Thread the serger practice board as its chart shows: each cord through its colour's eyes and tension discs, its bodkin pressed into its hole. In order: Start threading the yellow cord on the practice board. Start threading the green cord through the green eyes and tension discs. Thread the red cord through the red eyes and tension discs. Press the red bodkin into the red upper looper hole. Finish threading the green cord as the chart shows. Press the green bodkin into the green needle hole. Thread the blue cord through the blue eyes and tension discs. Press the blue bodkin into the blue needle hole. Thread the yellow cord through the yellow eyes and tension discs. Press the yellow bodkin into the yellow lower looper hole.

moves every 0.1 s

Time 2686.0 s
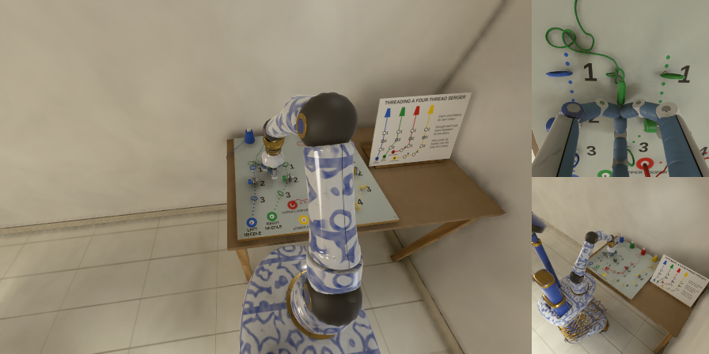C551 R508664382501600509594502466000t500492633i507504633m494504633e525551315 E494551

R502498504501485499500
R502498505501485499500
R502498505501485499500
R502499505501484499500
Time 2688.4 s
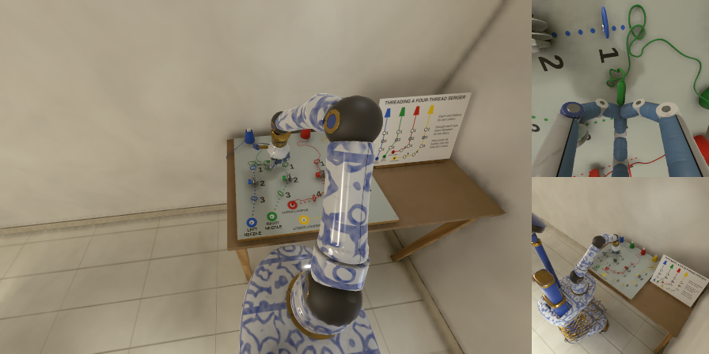C551 R513662395498598518548485586000t500492633i507504633m494504633e539555321 E494551

R502499505501485497500
R502500505501486497500
R501500502501491499500
hold
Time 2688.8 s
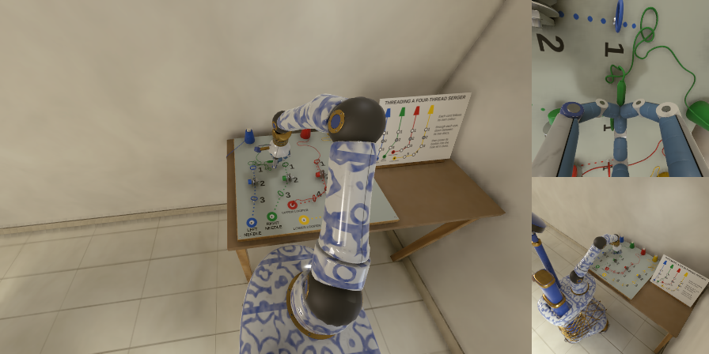C551 R513662397498598519530482594000t500492633i507504633m494504633e541556321 E494551

hold
hold
R501500503501494499500
R502500505501487497500
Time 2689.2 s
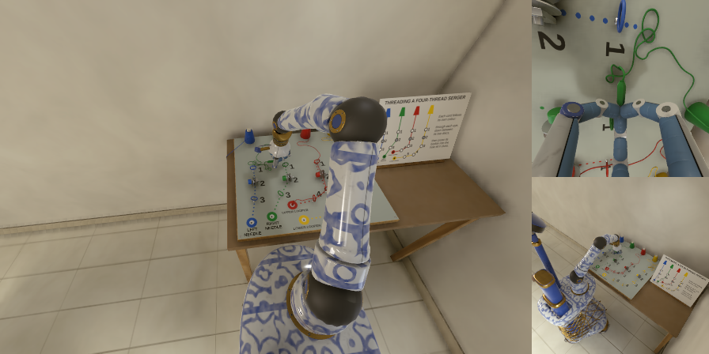C551 R514662397497598520526481595000t500492633i507504633m494504633e541556322 E494551

R503500505501485497500
R502499505502485497500
R502499505502485497500
R502500505501485497500
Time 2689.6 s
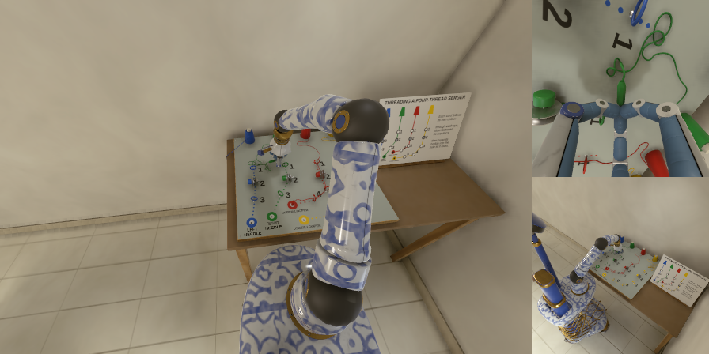C551 R515662400497598521503479598000t500492633i507504633m494504633e544558323 E494551

R502500505501485497500
R503500505502485497500i497496497
R502499505502485497500
R502500505502485497500e508505503
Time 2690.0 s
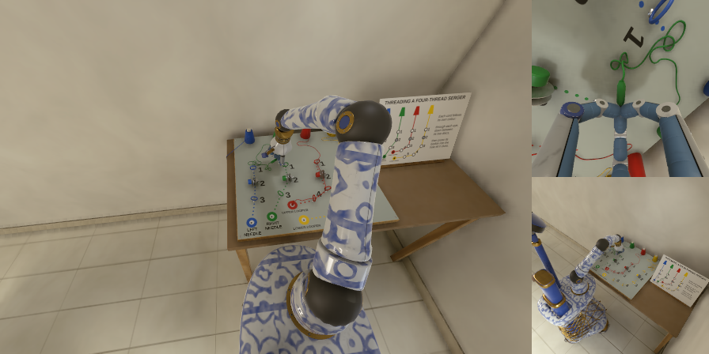C551 R515662402497597523479477595000t500492633i507504633m494504633e546559324 E494551

R503500505502486497500e508505503
R503500505502486496500e506505503
R502499505502485496500e505504503
R502500506502485497500
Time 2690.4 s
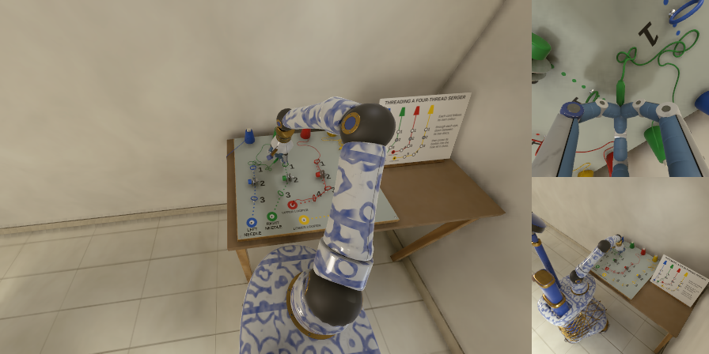C551 R517662404497597524457477587000t500492633i507504633m494504633e549561325 E494551

R502500506502485497500
R502500506502485496500
R503500505502485496500
R502500505502486496500
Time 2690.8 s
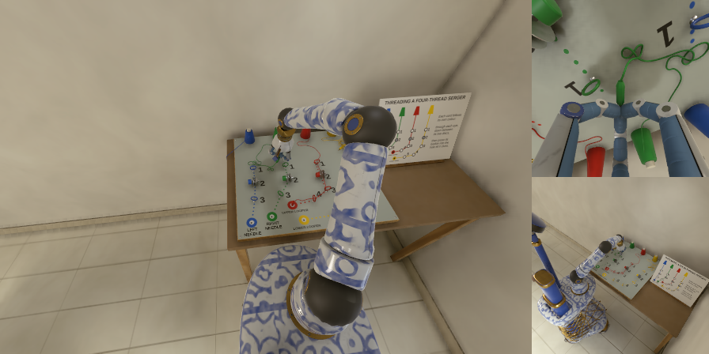C551 R518662407496597526437477574000t500492633i507504633m494504633e551563326 E494551

R502500506502486496500
R503500507502485496500
R503500506501485496500
R503500506501486496500
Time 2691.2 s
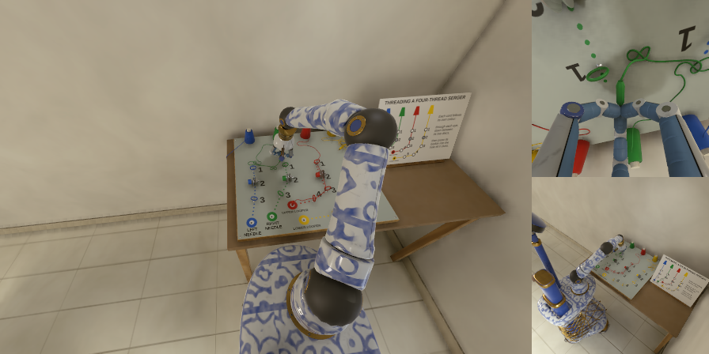C551 R518662410496596527421481558000t500492633i507504633m494504633e553566327 E494551

R503500507502486496500
R503500507502485496500
R503501508502486497500
R504501509502489497500
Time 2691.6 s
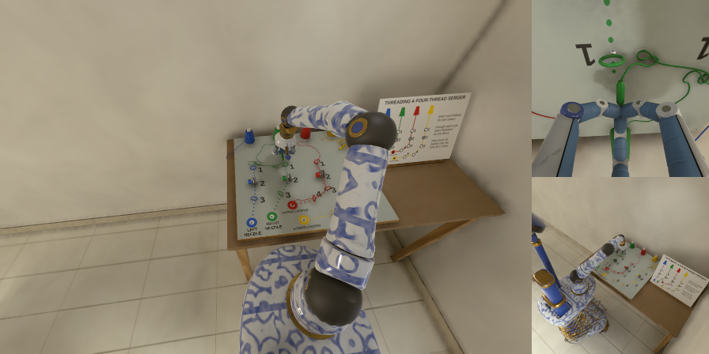C551 R520662413495596528409484539000t500492633i507504633m494504633e555568329 E494551

R503501508501494498500
R502501506
R501501504
R501500501501500500500
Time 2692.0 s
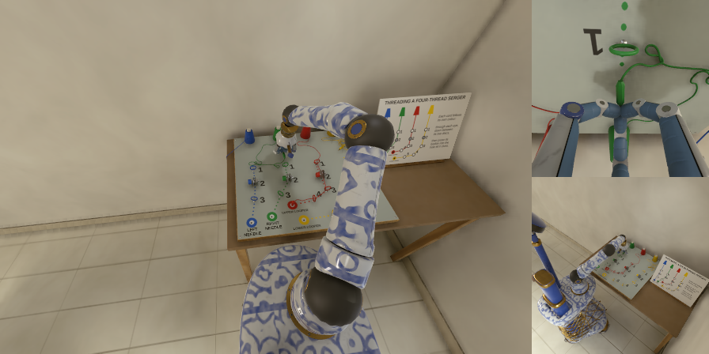C551 R521663416495596529407485533000t500492633i507504633m494504633e555571330 E494551

hold
hold
hold
hold
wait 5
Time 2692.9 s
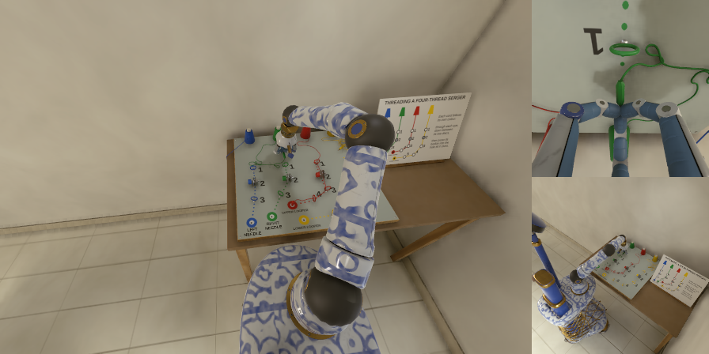C551 R521663416495595529407485533000t500492633i507504633m494504633e556570330 E494551

hold
hold
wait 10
R500500499499500500500
R500500497499501500500
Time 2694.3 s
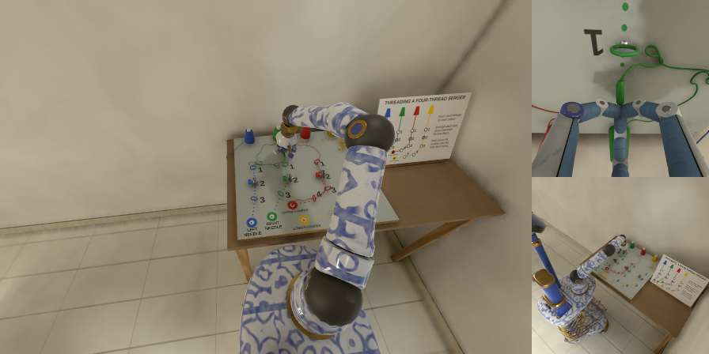C551 R521663415495596529407485533000t500492633i507504633m494504633e556570330 E494551

R500500496
R500500495500501500500
R501501495500502500500
R501501495
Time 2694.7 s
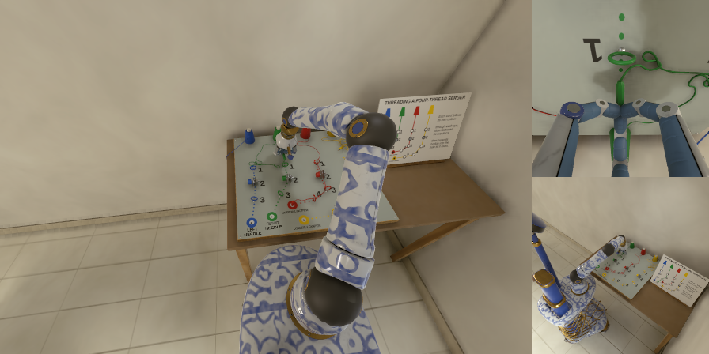C551 R521663413496596529408485536000t500492633i507504633m494504633e555569329 E494551

R501501494499501500500
R501501494
R500501494
R500501493e503498497
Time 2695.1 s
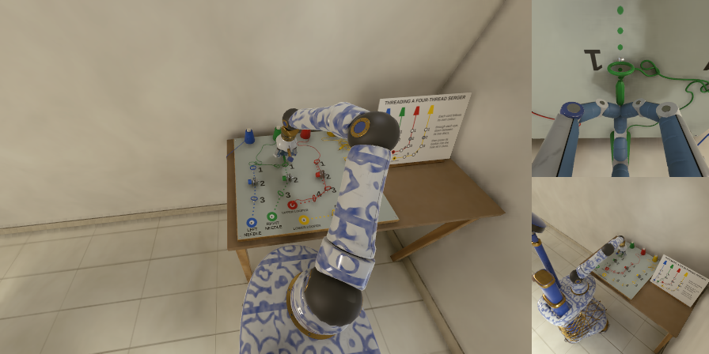C551 R521664410496596528408486536000t500492633i507504633m494504633e556567328 E494551

R501500493e504498497
R501501494
R500501494
R500501494
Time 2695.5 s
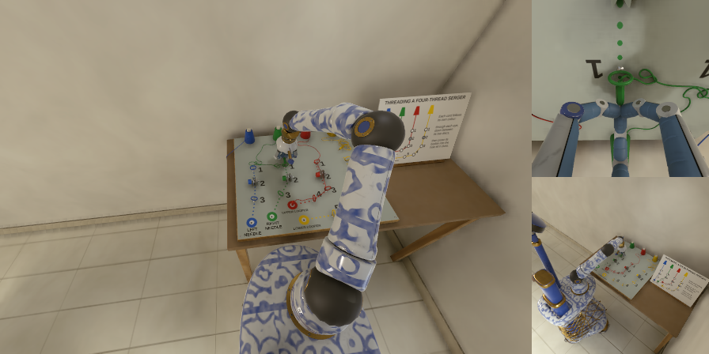C551 R522664408496596528408486536000t500492633i507504633m494504633e557566326 E494551

R501501494
R501501494
R500501494499500500500
R500501494
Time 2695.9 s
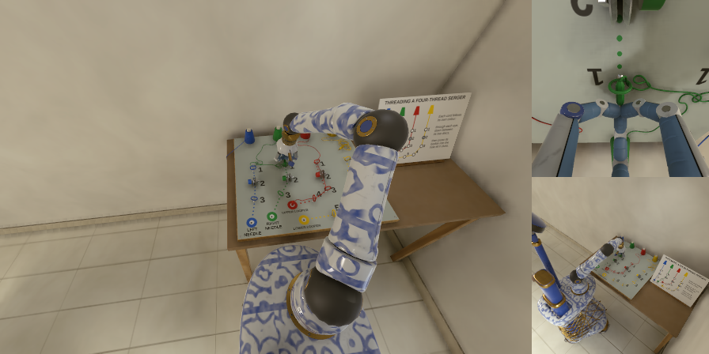C551 R522665405496596528408486537000t500492633i507504633m494504633e557565325 E494551

R501501494
R501501494
R500502495
R500502496
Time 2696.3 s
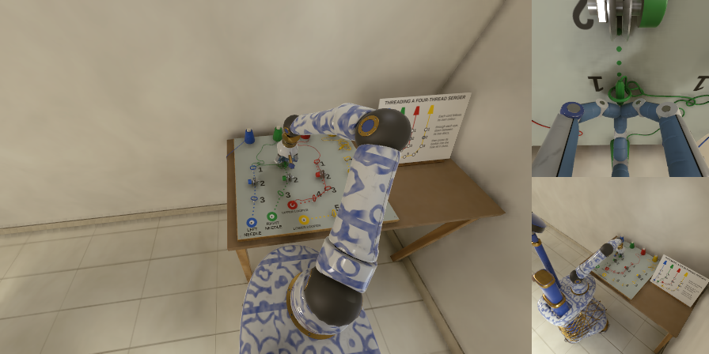C551 R522665403496596527408486537000t500492633i507504633m494504633e557564324 E494551

R501501497499500500500
R501501497
R500502498
R500502498t500504497i496497498
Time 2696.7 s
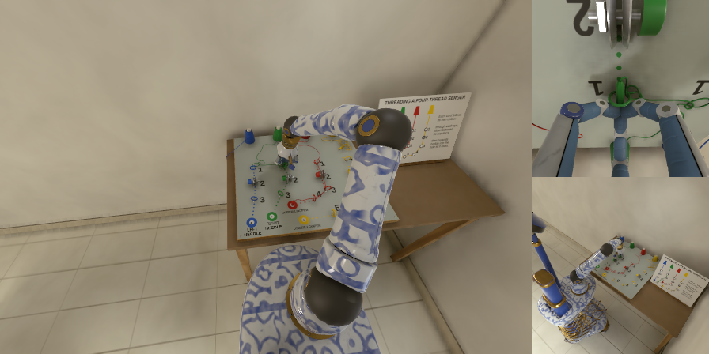C551 R522666402496596527408486537000t500492633i507504633m494504633e557563324 E494551

R501502499
R501502499
hold
hold
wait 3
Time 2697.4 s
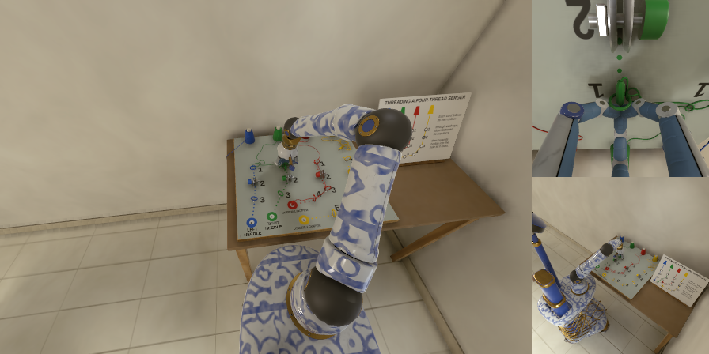C551 R522667401496596527408486537000t500492633i507504634m494504633e557564324 E494551

R500499500501500500500
R500499500502500500500
R500500499502500500500
R500500499502500500500
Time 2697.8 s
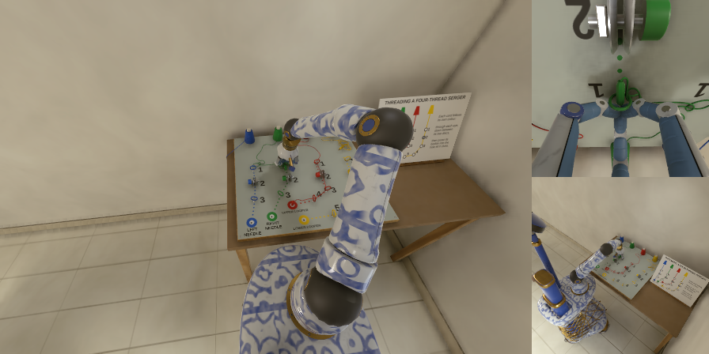C551 R522667401496596529408485536000t500492633i507504634m494504633e557563323 E494551

R500499500503500500500
hold
R500500499501500500500
R500500500
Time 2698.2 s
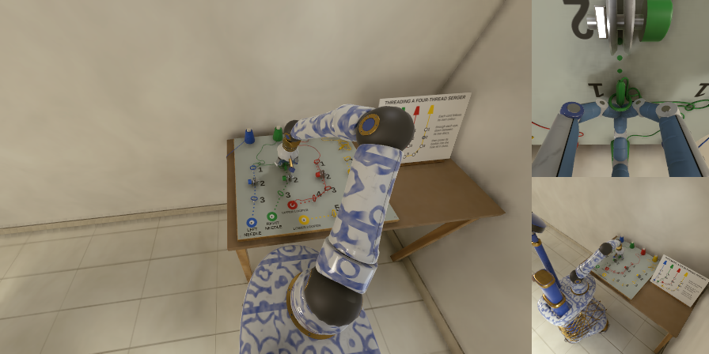C551 R522667401496595532408484536000t500492633i507504634m494504633e556561322 E494551

hold
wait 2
Rt500502499i498499499m502499499
Rt500500499i499500500m501500500
Rt500499500i501500500m499500500
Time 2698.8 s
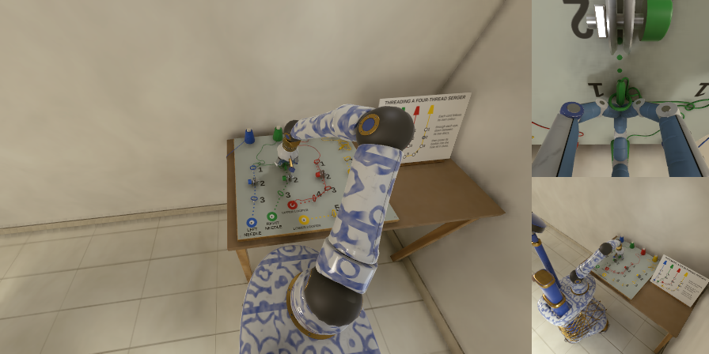C551 R522667401496595531408484536000t500491634i507504634m493504633e556561322 E494551

Rt500498500i502501500m498501500
Rt500498500i503501500
Rt500496500i504502500m497502500
Rt500495499i504503499m496503499
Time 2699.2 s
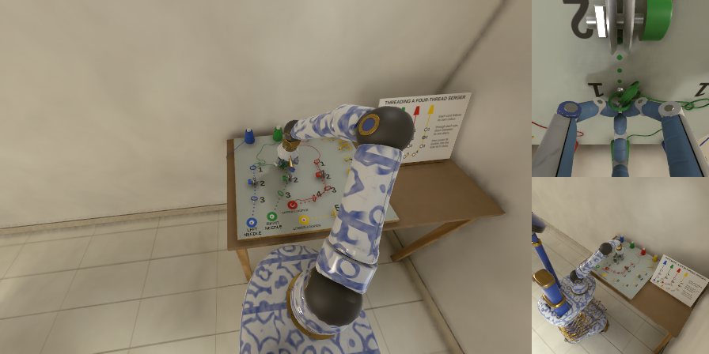C551 R522667401496595531408484536007t500488634i510506634m491505633e556561322 E494551

Ri503502499
Rt500498499
hold
hold
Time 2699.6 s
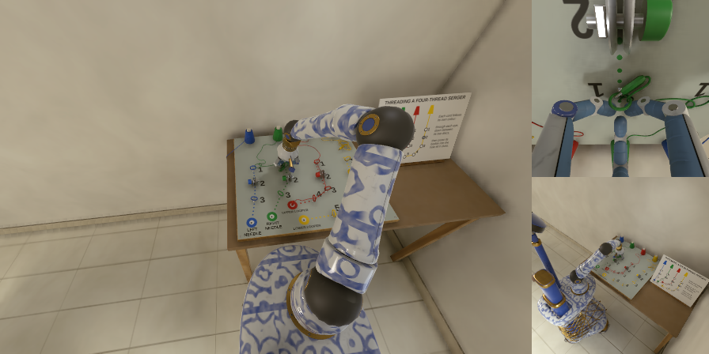C551 R522667401496595531408484536013t500485632i512507633m488507632e556561322 E494551

hold
hold
hold
hold
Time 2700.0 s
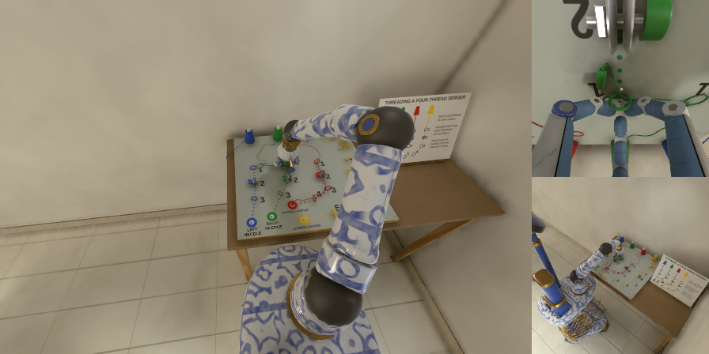C551 R522667401496595531408484536013t500485632i512507633m488507632e556561322 E494551

hold
hold
hold
hold
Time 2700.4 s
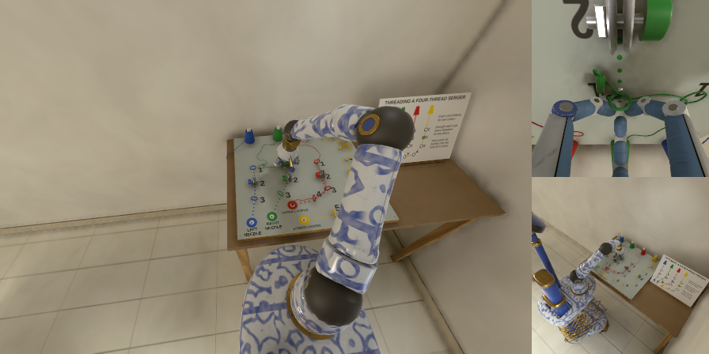C551 R522667401496595531408484536013t500485632i512507633m488507632e556561322 E494551

hold
hold
hold
hold
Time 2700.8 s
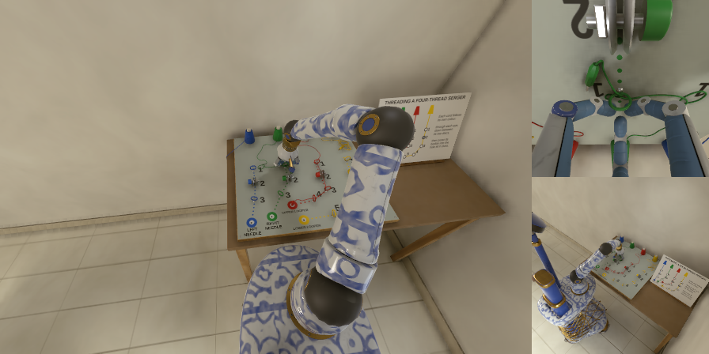C551 R522667401496595531408484536013t500485632i512507633m488507632e556561322 E494551

hold
hold
hold
hold
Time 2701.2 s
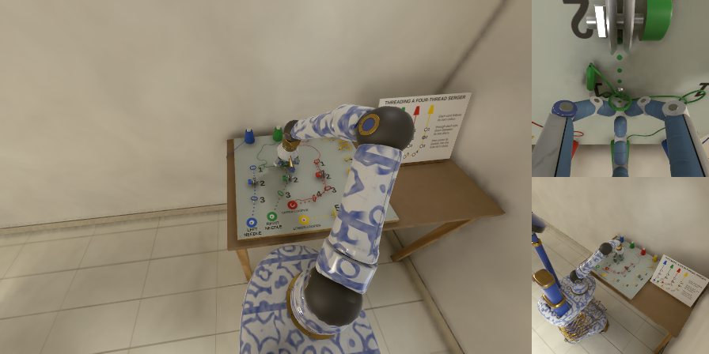C551 R522667401496595531408484536013t500485632i512507633m488507632e556561322 E494551

R500499501i501500500m499500500
R499498503
R499496504
R500494503
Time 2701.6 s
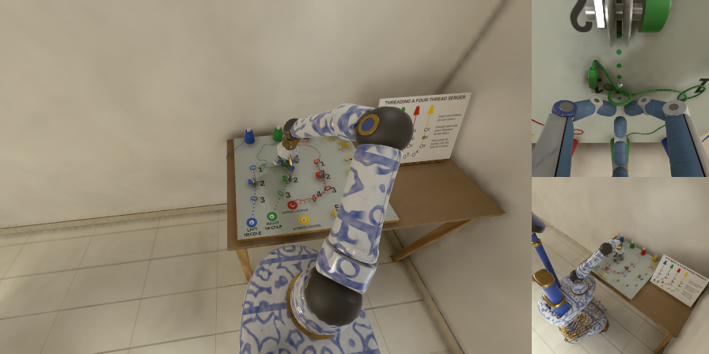C551 R522666402496595531408484536014t500485632i513507633m487507632e556562323 E494551

R500492502
R500491502
R500491501
R500491500
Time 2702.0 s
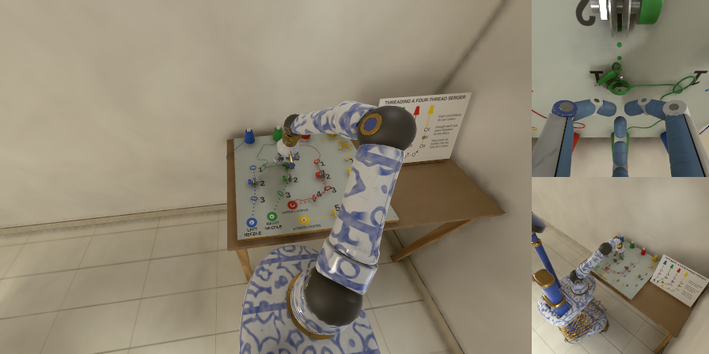C551 R522662403496595532408484536014t500485632i513507633m487507632e557561322 E494551

R500491499
R500492499
hold
hold
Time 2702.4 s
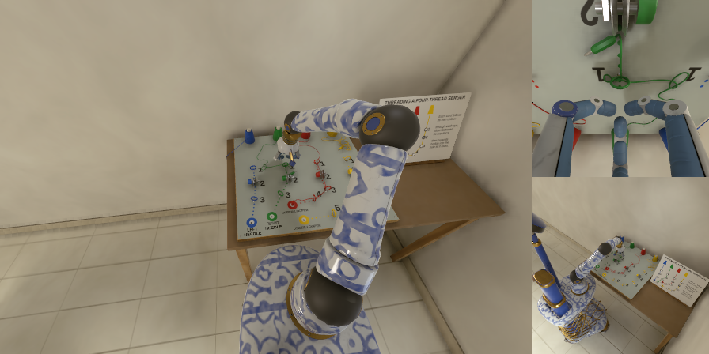C551 R522659403496595532408484536014t500485632i513507633m487507632e557559320 E494551

hold
hold
R500499500
hold
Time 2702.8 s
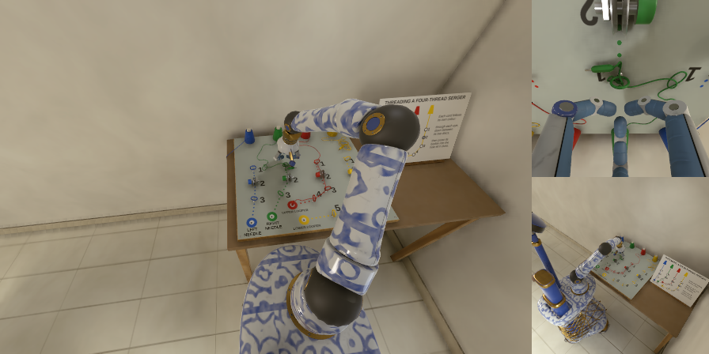C551 R522659403496595531408484536014t500485632i513507633m487507632e557559320 E494551

hold
hold
hold
R500500500
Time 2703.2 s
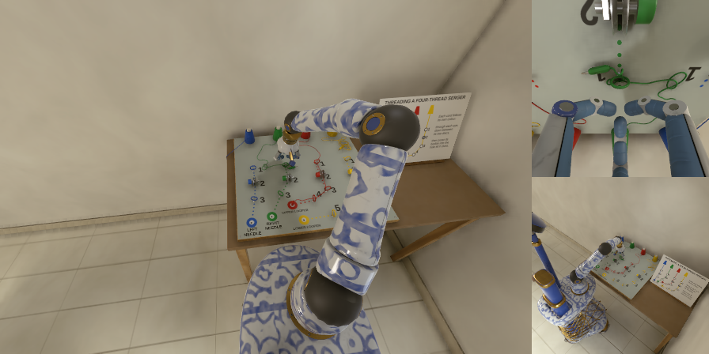C551 R522659403496595532408484536014t500485632i513507633m487507632e557559320 E494551

hold
Rt500498500i502501499m498501500
R501495499499500500500
R502489498498500500500i501501500
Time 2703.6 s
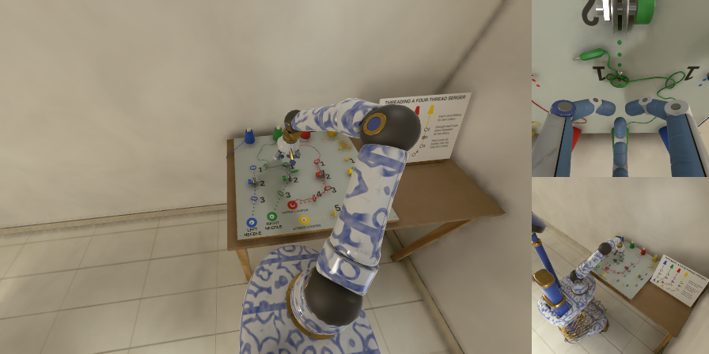C551 R522658403496595531408485536017t500484632i514508632m486508632e557559320 E494551

R506488494494500499500
R510491490488500499500
R513496488485500498500
R513501488484500498500
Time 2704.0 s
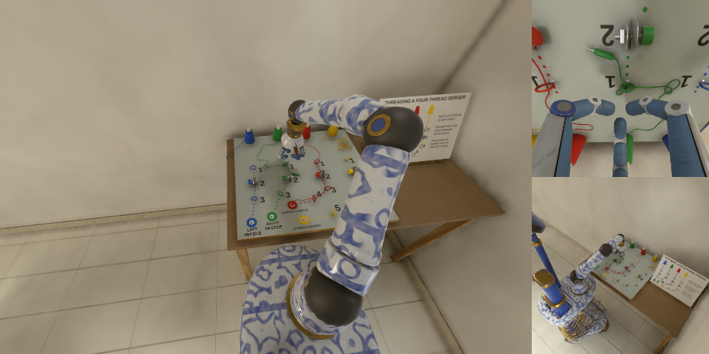C551 R527655398498599514408493538018t500483632i515508633m485508632e559560320 E494551

R510504488486500498500e505515511
R508505491489500499500e504513510
R506503495493500499500
R502501498
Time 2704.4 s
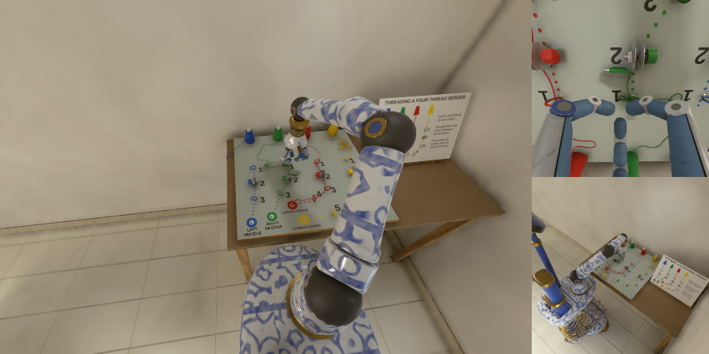C551 R530656394500600500408500539018t500483632i514508633m485508632e560565324 E494551

hold
hold
hold
hold
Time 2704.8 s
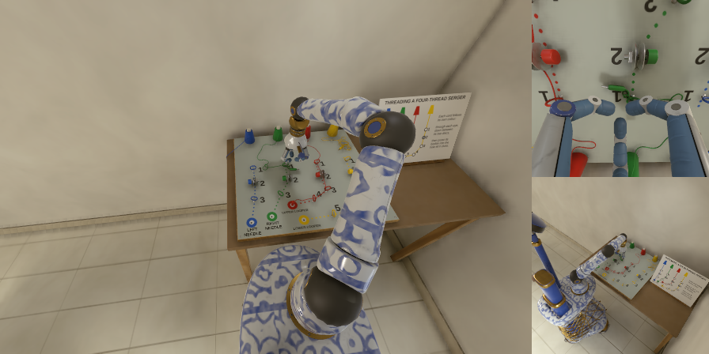C551 R530656394500600500408500539018t500483632i514508633m485508632e560565324 E494551

hold
hold
R501511496500507500500
R502522492500514500500
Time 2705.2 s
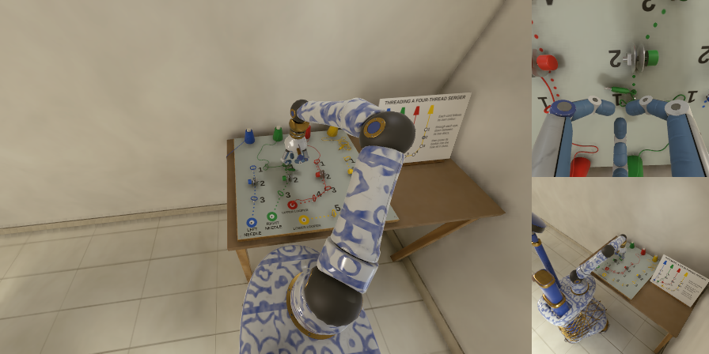C551 R530660393500600500411500545018t500483632i514508633m485508632e560565324 E494551

R502525491500517500500
R502522492500516500500
R501513495500510500500
R500504498
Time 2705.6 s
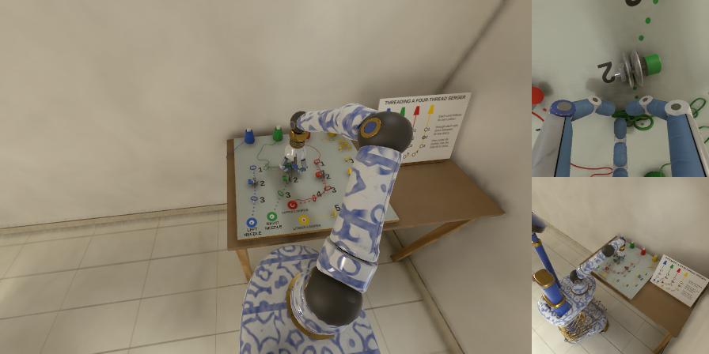C551 R531667390500600500421500561018t500483632i514508633m485508632e560566325 E494551

hold
hold
hold
hold
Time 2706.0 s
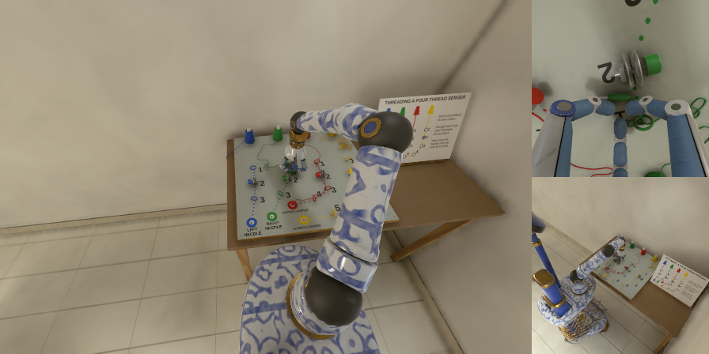C551 R531667390500600500421500561018t500483632i514508633m485508632e559566325 E494551

hold
R501500504
R502501508
R501506506
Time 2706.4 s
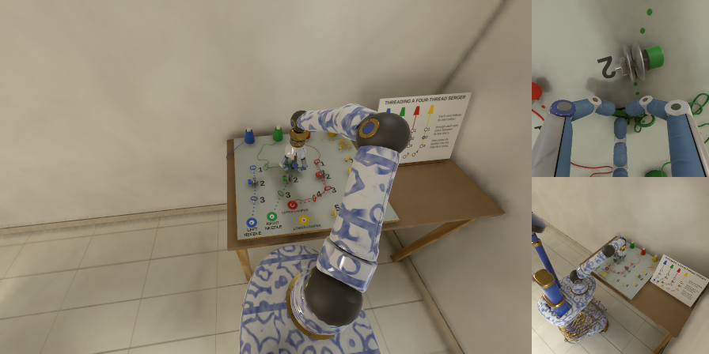C551 R531668392500600500421500561018t500483632i514508633m485508632e559567326 E494551

R500510502
R500507500
hold
hold
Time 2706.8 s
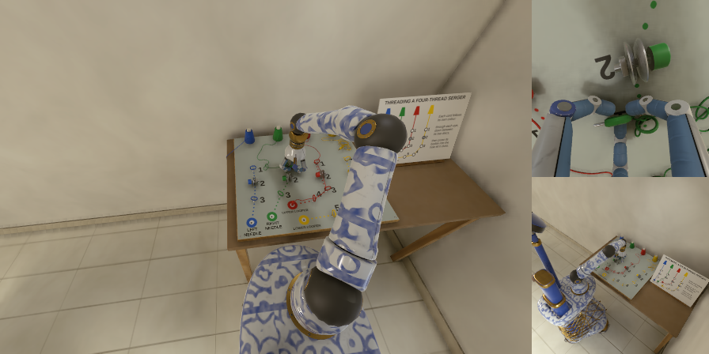C551 R531670392500600500421500561018t500483632i514508633m485508632e559568327 E494551

hold
R500500500
hold
hold
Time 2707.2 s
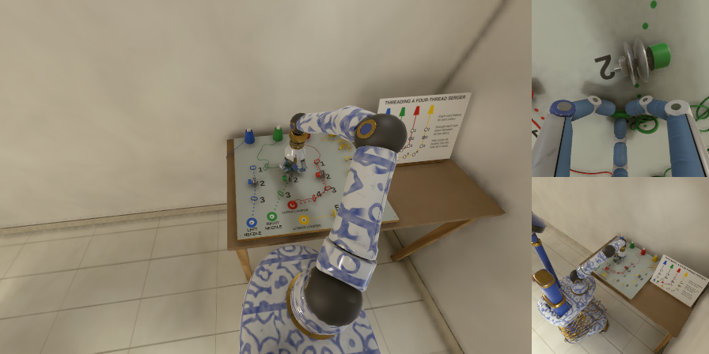C551 R531670392500600500421500561018t500483632i515508633m485508632e559568327 E494551

R500494500
R500489500
R500491502
R500498504
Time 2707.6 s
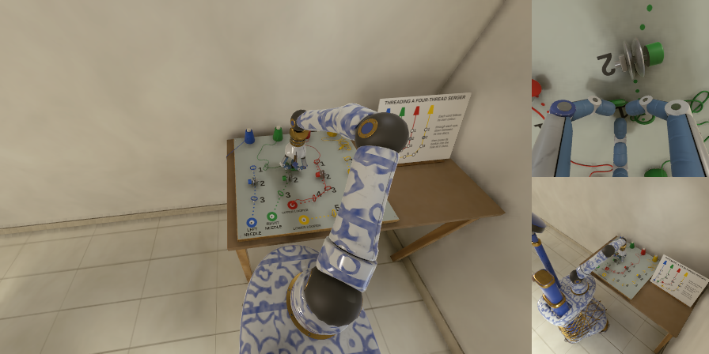C551 R531667393500600500421500561018t500483632i515508633m485508632e559567326 E494551

R500506503
R500510501
R500507500
hold
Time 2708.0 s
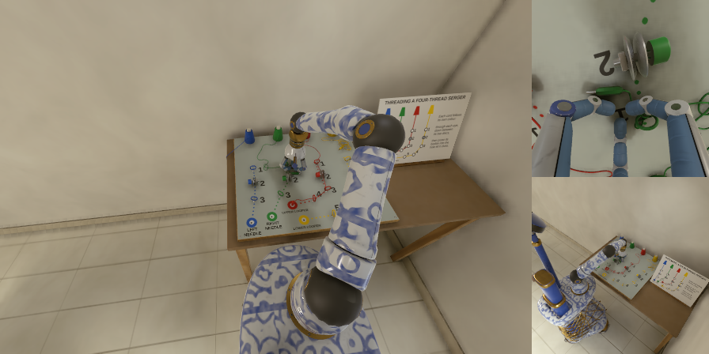C551 R531670394500600500421500561018t500483632i514508633m485508632e559569328 E494551

hold
hold
hold
hold
hold
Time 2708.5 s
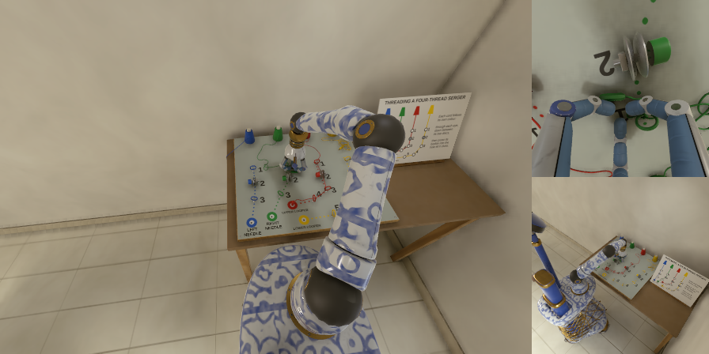C551 R531670394500600500421500561018t500483632i514508633m485508632e559569328 E494551

R500494500
R501489498
R503492491
R504498485e508492491
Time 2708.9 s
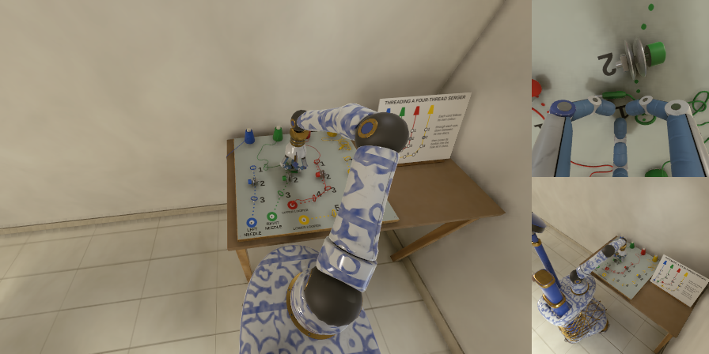C551 R532667392500600500421500561018t500483632i514508633m485508632e559567326 E494551

R503505489e507498495
R502510496
R500508499
hold
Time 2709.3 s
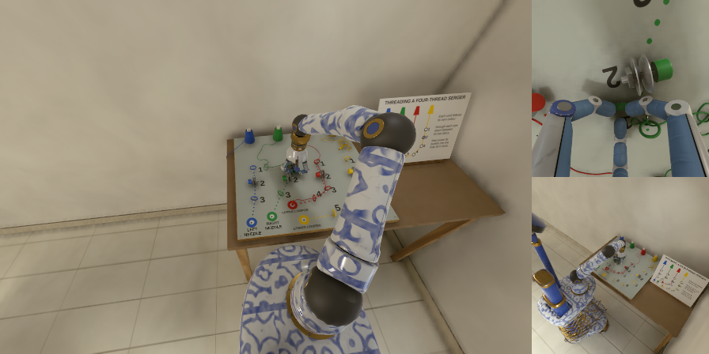C551 R533669389500600500421500561017t500484631i514508632m485508632e561566325 E494551

Rt500499502i501500501
Rt500498502
Rt500498503
Ri501500502
Rt500497503i502501502
Rt500497503
hold
Rt500496504
Ri501500502
hold
Rt500495504
R501503500
Rt500495504
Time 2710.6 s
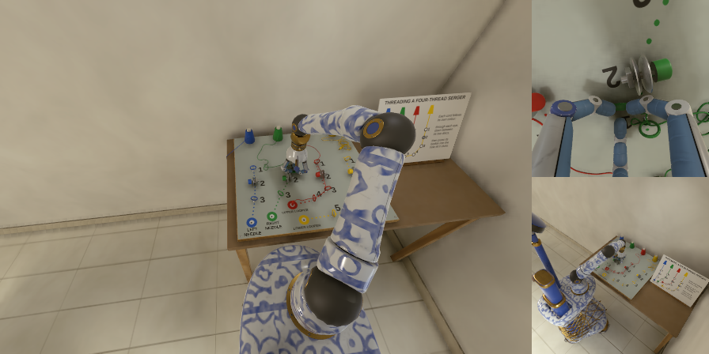C551 R532669389500600500421500561018t500484632i516508633m485508632e561566325 E494551

R501502500
hold
Rt500495504i499500500
R501502500
R501501500i499500499
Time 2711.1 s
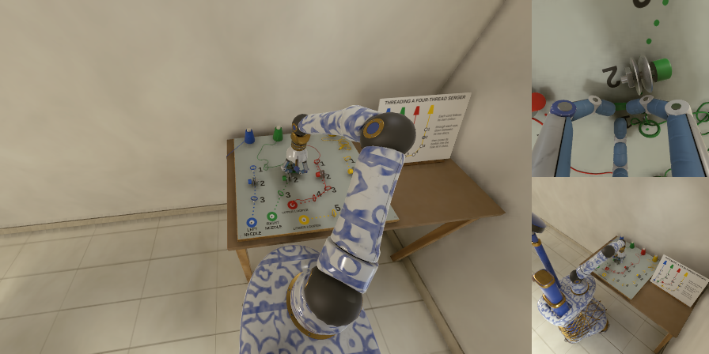C551 R532669389500600500421500561018t500483632i515509634m485508632e561566325 E494551

Rt500495504
Rt500495504
R500501500
hold
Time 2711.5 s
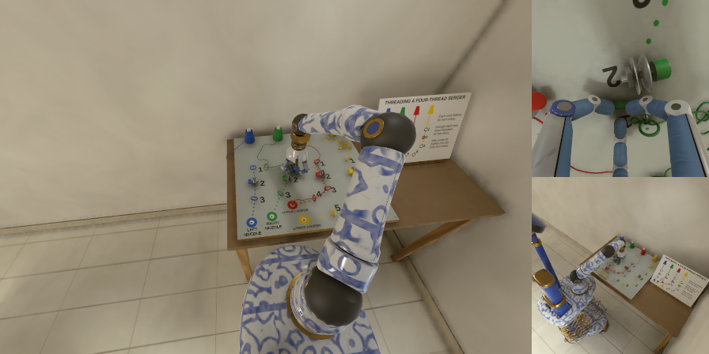C551 R532669389500600500421500561019t500482633i515508633m485508632e561566324 E494551

R501501500
R501501500t500497503
hold
R500500500
